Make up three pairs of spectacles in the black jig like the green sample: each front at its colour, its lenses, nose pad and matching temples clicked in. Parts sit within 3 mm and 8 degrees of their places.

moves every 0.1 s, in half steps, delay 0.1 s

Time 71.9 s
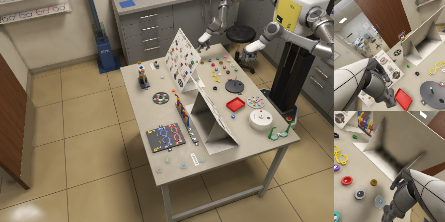C548 R558811686500600500413500451029t515519622i516582623m507547580r489543571e614750780 L611748565500600500599500517009t517467622i518431624m507453580r489457571e710707517

hold
R500514500
R500532500
R498548501501498502500
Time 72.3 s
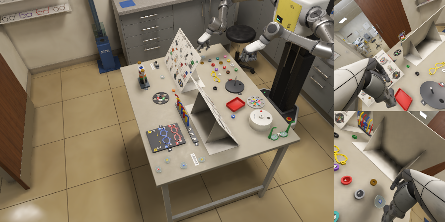C548 R557812686500600500413500451029t515519622i516582623m507547580r489543571e615751780 L612748565500600500599500517009t517467622i518431624m507453580r489457571e710707517

R498554501
R500550500
R503538500
R503528500
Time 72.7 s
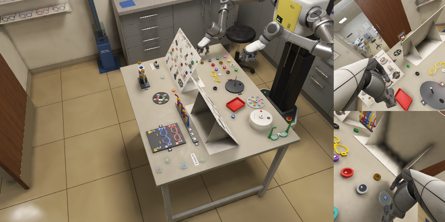C548 R557822686500600501413500451029t515519622i516582623m507547580r489543571e616757778 L611748565500600500599500517009t517467622i518431624m507453580r489457571e710707517

R501518502
hold
hold
hold
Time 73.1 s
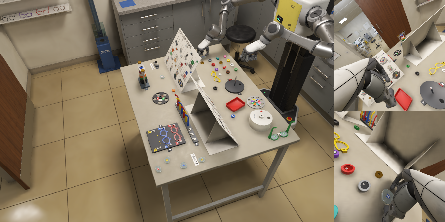C548 R557826686499600500413500451029t515519622i517582623m507547580r489543571e617760777 L612748565500600500599500517009t517467622i518431624m507453580r489457571e710707517

Ri500501501
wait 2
R504502502i500502502
R504494502t500501501e494490499
R503484500
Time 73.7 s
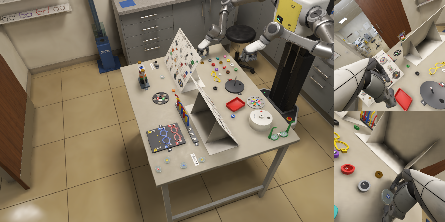C548 R557826686499600500413500451029t515519622i517582623m507547580r489543571e617760777 L612748565500600500599500517009t517467622i518431624m507453580r489457571e710707517

R501470502i499501501
R501454502i500500499
R503442500i500499499
R503448500
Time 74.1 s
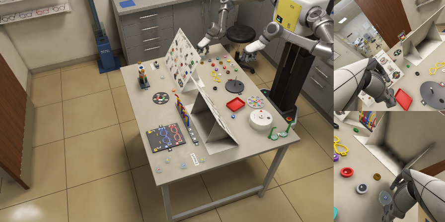C548 R557822686500600500413500451029t515520623i516583625m507547580r489543571e616756779 L611748565500600500598500517009t517467622i518431624m507453580r489457571e710707517

R501460502
R500478500
hold
hold
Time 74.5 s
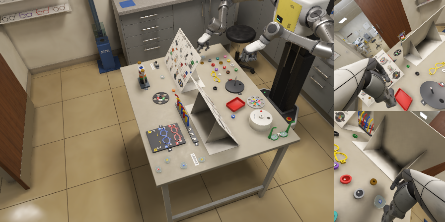C548 R557812686500600500413500451029t515520623i516582624m507547580r489543571e615751780 L612748565500600500599500517009t517467622i518431624m507453580r489457571e710707517

hold
R503514500
R503530500
R504544499499500498500
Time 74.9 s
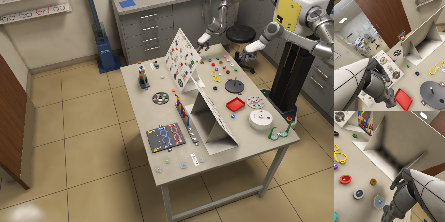C548 R557813686500600500413500451029t515520623i516582624m507547580r489543571e615752780 L611748565500600500599500517009t517467622i518431624m507453580r489457571e710707517

R503548498
R503546500e505524489
R503536500
R501524502
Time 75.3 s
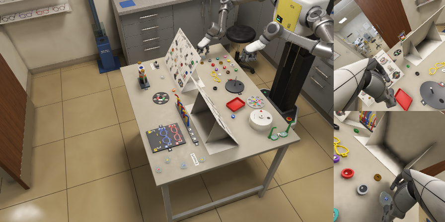C548 R557823685501600500413501451029t515520623i516582624m507547580r489543571e616757778 L611748565500600500599500517009t517467622i518431624m507453580r489457571e710707517

R501516502
hold
hold
Rt500499500
